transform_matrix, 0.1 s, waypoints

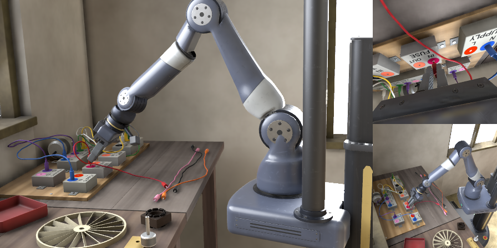R 629 111 75, 59 19 -79, -30 95 1, 11. Base. Camera -314 1203 458, 48 -86 -20, -88 -48 -4
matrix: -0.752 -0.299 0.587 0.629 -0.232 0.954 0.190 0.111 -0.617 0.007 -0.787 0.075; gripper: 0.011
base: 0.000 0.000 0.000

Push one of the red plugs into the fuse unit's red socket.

matrix: -0.767 -0.297 0.569 0.627 -0.237 0.955 0.179 0.111 -0.596 0.002 -0.803 0.051; gripper: 0.000
base: 0.001 0.000 0.001
